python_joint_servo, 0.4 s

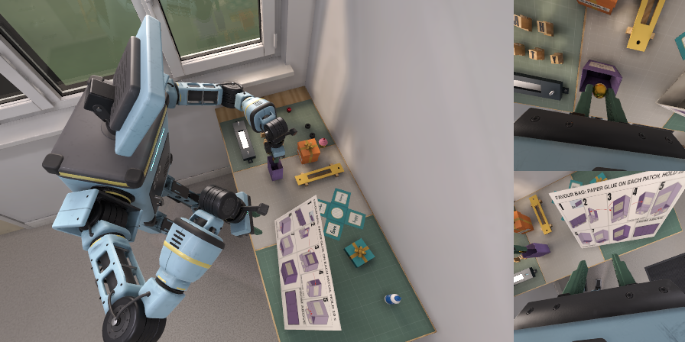R joints 129 51 -91 116 -90 85 54, 485 -215 373, 39 6 -92, 19 -98 2, 45. L joints 81 28 -62 89 -114 103 73, 523 162 147, -1 1 -100, 35 -94 -1, 25. Torso joints 470. Base. Camera 552 -455 1142, -9 48 -87, 99 8 -6
right.servo_j([2.256, 0.894, -1.592, 2.027, -1.579, 1.488, 0.946])
right.gripper.move(0.045)
left.servo_j([1.411, 0.486, -1.089, 1.547, -1.998, 1.798, 1.266])
left.gripper.move(0.025)
torso.move(0.470)
base.move(0.000, 0.000, 0.000)

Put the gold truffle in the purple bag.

left.servo_j([1.382, 0.496, -1.095, 1.552, -2.019, 1.762, 1.268])
left.gripper.move(0.023)
